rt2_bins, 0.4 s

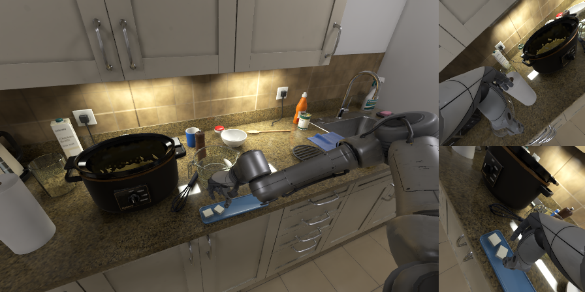R 572 -214 974, 1 -1 -100, 89 46 0, 27, tips 14 21 134, 16 81 135, 7 47 80, -11 44 71. L 552 400 1231, 0 0 -100, -98 19 0, 89, tips 10 1 134, 25 -103 135, 7 -104 135, -11 -104 131. Base. Camera 138 -34 1497, 78 -33 -53, -38 -92 0

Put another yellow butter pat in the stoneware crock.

0 128 128 124 128 128 128 189 128 128 128 128 128 128 128 128 128 128 128 128 128 128 128 128 128 128 37 128 128 128 128 128 128 128 128 128 128 128 128 128 128 128
